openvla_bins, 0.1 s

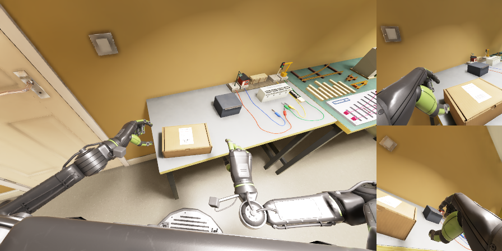R 148 97 555, -9 -24 97, 5 -97 -24, 40, tips 15 9 124, 15 84 125, 6 44 74, -10 40 66, -21 39 60. L -157 33 584, 59 17 79, 6 97 -25, 39, tips 15 -10 125, 15 -84 125, 6 -43 74, -10 -40 66, -21 -39 60. Base. Head 5 52. Camera 618, 0 -61 -79

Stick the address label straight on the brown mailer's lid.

129 128 128 128 128 128 105 128 128 128 128 128 128 128 128 128 128 128 128 128 128 128 128 128 128 128 128 128 104 128 128 128 128 128 128 128 128 128 128 128 128 128 128 128 128 128 128 128 128
